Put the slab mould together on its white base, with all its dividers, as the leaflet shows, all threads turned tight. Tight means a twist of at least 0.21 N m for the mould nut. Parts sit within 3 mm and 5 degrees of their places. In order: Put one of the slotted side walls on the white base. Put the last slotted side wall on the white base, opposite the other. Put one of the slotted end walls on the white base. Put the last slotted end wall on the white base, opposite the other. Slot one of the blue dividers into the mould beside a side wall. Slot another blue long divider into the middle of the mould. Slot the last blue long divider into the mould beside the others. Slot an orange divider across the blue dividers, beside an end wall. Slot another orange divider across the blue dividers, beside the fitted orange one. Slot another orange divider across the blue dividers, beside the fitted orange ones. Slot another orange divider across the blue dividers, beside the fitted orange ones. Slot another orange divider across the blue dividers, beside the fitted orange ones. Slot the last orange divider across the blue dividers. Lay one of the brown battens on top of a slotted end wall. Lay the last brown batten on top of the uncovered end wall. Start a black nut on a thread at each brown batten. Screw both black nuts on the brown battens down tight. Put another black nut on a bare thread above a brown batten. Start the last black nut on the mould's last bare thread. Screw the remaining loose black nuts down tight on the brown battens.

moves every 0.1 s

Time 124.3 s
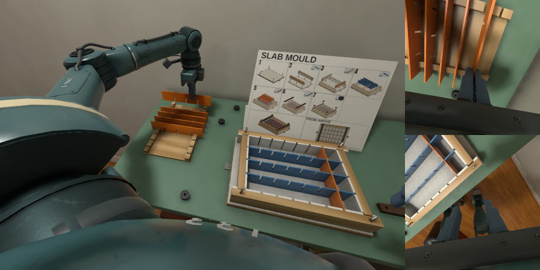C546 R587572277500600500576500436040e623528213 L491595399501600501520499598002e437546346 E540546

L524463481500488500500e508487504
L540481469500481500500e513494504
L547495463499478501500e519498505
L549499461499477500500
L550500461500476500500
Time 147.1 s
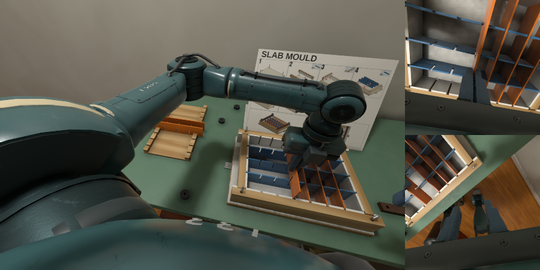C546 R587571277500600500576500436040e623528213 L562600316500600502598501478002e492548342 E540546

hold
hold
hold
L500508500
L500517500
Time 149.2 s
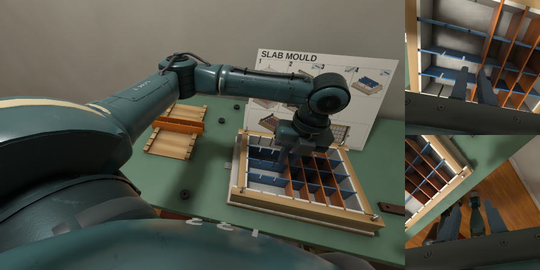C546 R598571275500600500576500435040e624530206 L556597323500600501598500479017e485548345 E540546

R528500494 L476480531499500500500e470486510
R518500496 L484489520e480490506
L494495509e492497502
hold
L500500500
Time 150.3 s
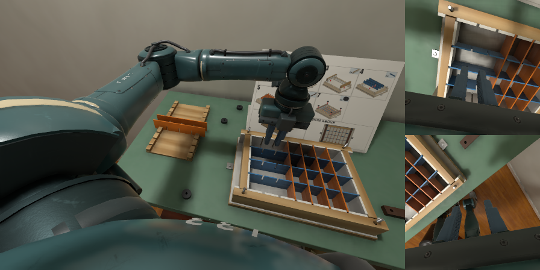C546 R606571273500600500576500436040e625531201 L549591332500600500598500479017e476544347 E540546

B503490555
B504489563
B504488567
B504488565
B503490557
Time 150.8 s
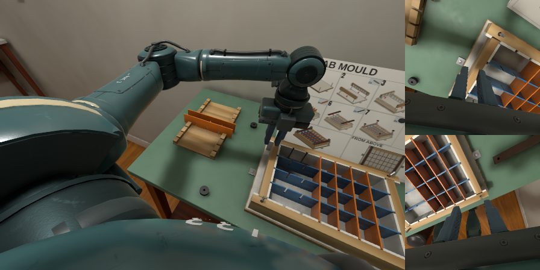C546 R606571273500600500576500436040e625531201 L549591332500600500598500479017e476544347 E540546

B503492545
B502495530
B501498514
hold
hold
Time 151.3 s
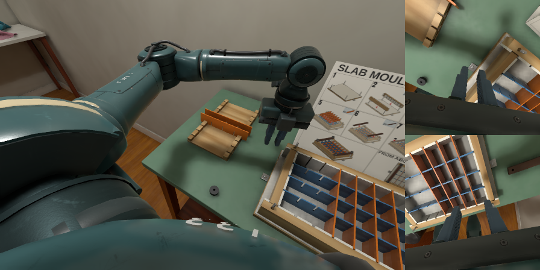C546 R606571273500600500576500436040e625531201 L549591332500600500598500479017e476544347 E540546

hold
hold
E499500
E484500
E455500
E421500
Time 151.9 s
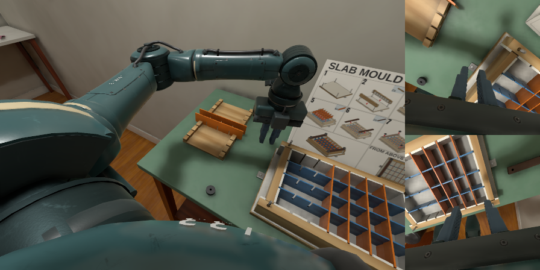C546 R604571279500600500580500440040e626531209 L543591335500600500599500485017e469544346 E536546

E396500
E387500
E399500
E428500
hold
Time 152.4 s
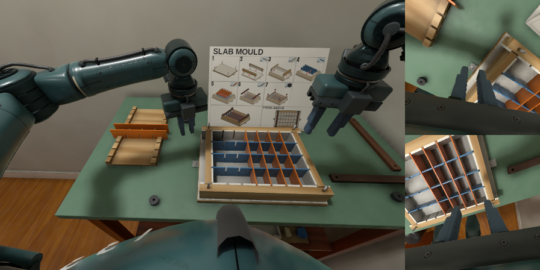C546 R565571325500600500599500489040e620531275 L485591342500600500593500537017e415544314 E506546

hold
hold
hold
hold
hold
L498501501500498500500
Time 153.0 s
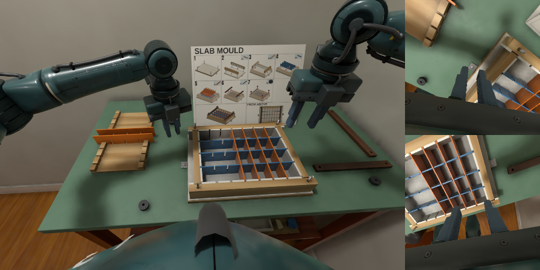C546 R560571328500600500600500495040e617531282 L478591341500600500591500542017e411544309 E503546

L486503507500489500500
L473506515500478500500
L462508521500469500500
L456510524500464500500
L455510525500462500500
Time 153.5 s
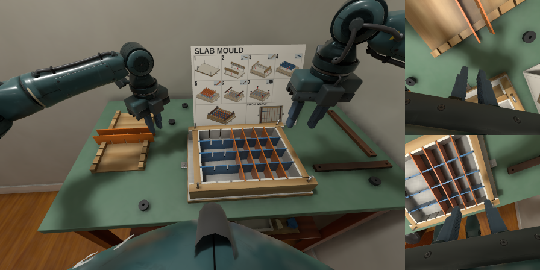C546 R560571328500600500600500495040e617531282 L460595351501600500559500581017e403546305 E503546

L455511525500462501500
L454510525500463501500e487499491
L457510524501465500500
L464508520501470500500
L473506514500478501500
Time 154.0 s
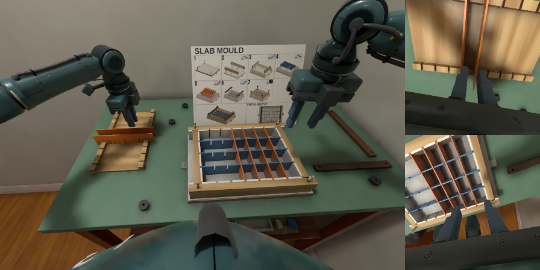C546 R560571328500600500600500495040e617531282 L438600363501600500499500600017e397547300 E503546

L485503508500488501500
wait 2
L500500500500500500500
hold
L500502500
L501512500
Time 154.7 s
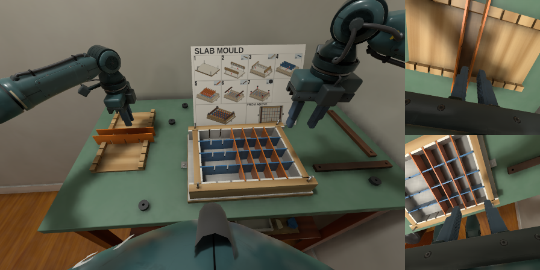C546 R560571328500600500600500495040e617531282 L436601364500600500493500600017e396548300 E503546

L501523500
L500526500
L500523500
L500513500
hold
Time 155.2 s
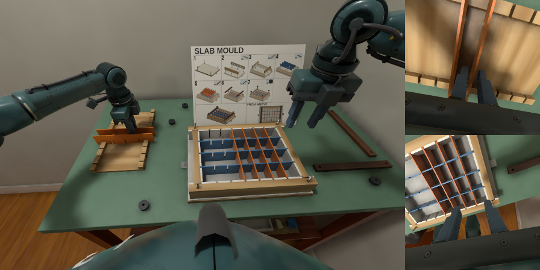C546 R560571328500600500600500495040e617531282 L436612364500600500493500600017e397552300 E503546

L500500500
L500500500500500500483
hold
hold
hold
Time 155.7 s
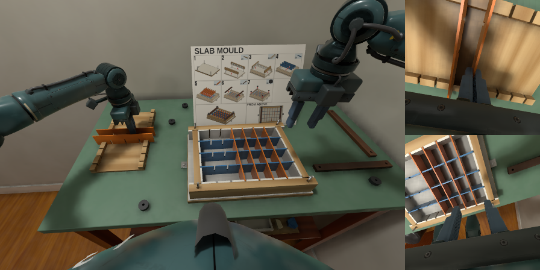C546 R560571328500600500600500495040e617531282 L436612364500600500493500600003e397552300 E503546

hold
hold
L500481500
L501462500
L504449499500502500500e499477503
L510448496500505500500
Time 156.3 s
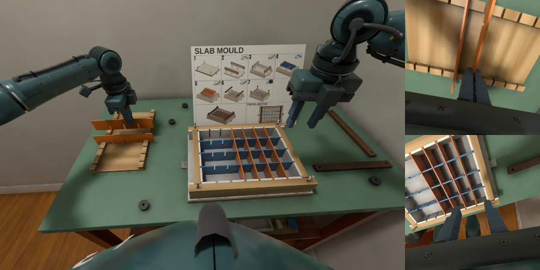C546 R560571328500600500600500495040e617531282 L437598364500600501494499600002e397547300 E503546

L526463489500515500500
L544482481500525500500
L554494477500529500500
L556498476500530500500
L555500475499530500500e522498513
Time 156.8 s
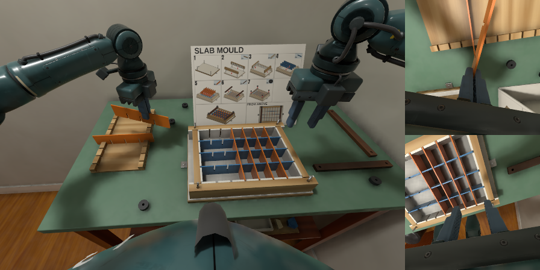C546 R560571328500600500600500495040e617530282 L459587354500600501536499593002e403543305 E503546

L555500475499530500500
L555500476500530500500
L555500476500530500500
L555500476500531499500
L555500476500531499500
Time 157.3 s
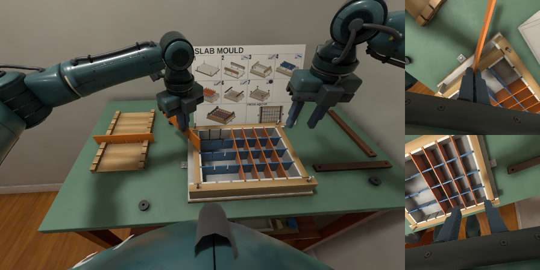C546 R560571328500600500600500495040e617531282 L489587341499600501581500558002e421543313 E503546

L554500476500530500500e543498510
L553500476500529500500e545495508
L547505479500525499500
L538512483500520499500
L522519490500512500500
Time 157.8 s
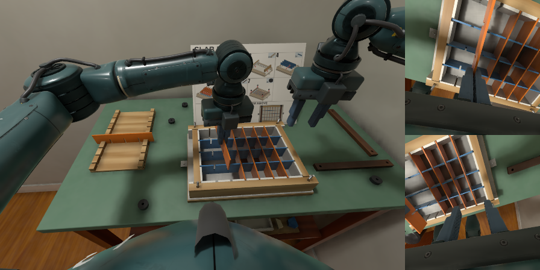C546 R560570328500600500600500495040e617530282 L515589330500600501599500512002e442542316 E503546

L510523495500506500500
L503516499
hold
hold
hold
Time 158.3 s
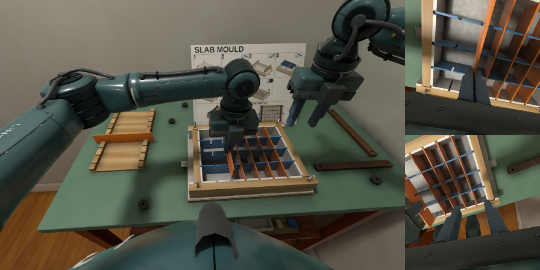C546 R560570328500600500600500495040e617530282 L518595328500600501600500507002e444546316 E503546

L500502500
L500504500
L500505500
L500506501
L500507501
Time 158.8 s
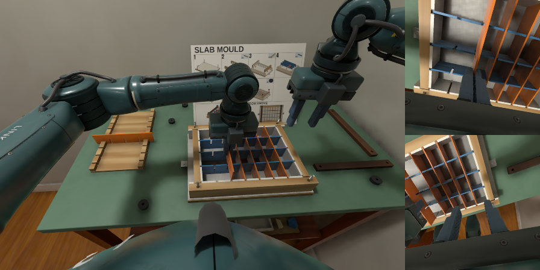C546 R560570328500600500600500495040e617530282 L518598329500600501600500507002e444547316 E503546

L500507500
hold
hold
hold
L500509500
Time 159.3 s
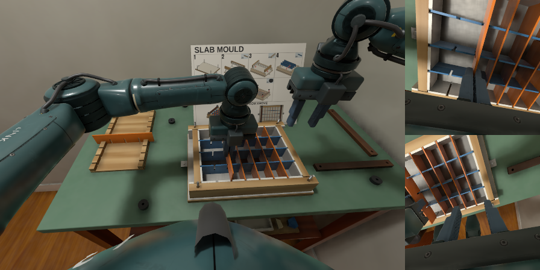C546 R560570328500600500600500495040e617530282 L518600329500600501600500507002e444548316 E503546

L500517500
L500520500
L500517500
L500513500
L500508500
